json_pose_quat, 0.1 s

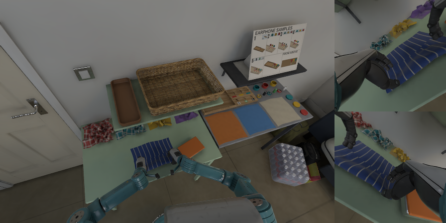R 476 -91 52, 6 14 -99, 100 1 6, 34, tips 15 22 124, 21 71 125, 4 71 125. L 481 83 53, 7 -14 -99, -100 0 -7, 44, tips 15 -17 124, 21 -76 125, 4 -76 125. Base. Camera 156 110 1095, 53 -23 -81, -32 -95 6
{"right": {"position": [0.476, -0.091, 0.052], "rotation": [0.027, -0.701, -0.709, -0.071], "gripper": 0.034, "thumb": [0.015, 0.022, 0.124], "index": [0.021, 0.071, 0.125], "middle": [0.004, 0.071, 0.125]}, "left": {"position": [0.481, 0.083, 0.053], "rotation": [0.027, 0.705, -0.705, 0.073], "gripper": 0.044, "thumb": [0.015, -0.017, 0.124], "index": [0.021, -0.076, 0.125], "middle": [0.004, -0.076, 0.125]}, "base": [0.000, 0.000, 0.000]}

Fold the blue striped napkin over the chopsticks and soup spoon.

{"right": {"position": [0.475, -0.091, 0.052], "rotation": [0.024, -0.700, -0.710, -0.074]}, "left": {"position": [0.480, 0.083, 0.053], "rotation": [0.026, 0.704, -0.705, 0.074], "gripper": 0.046, "thumb": [0.015, -0.016, 0.124], "index": [0.021, -0.077, 0.125], "middle": [0.004, -0.077, 0.125]}}
